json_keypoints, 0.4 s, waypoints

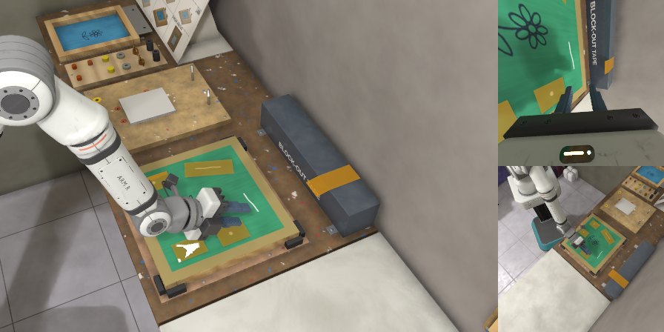R 689 185 86, 79 34 -51, 47 19 86, 32. Base. Camera 641 -498 990, 6 67 -74, 100 -6 3
{"arm": {"points": [593.9, 143.8, 147.1, 676.7, 179.8, 63.8, 701.1, 189.8, 108.6]}, "base": [0.0, 0.0, 0.000]}

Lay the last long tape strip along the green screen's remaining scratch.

{"arm": {"points": [734.7, 203.3, 131.2, 829.6, 244.1, 64.7, 846.4, 251.1, 113.4]}, "base": [-0.1, 0.0, 0.000]}
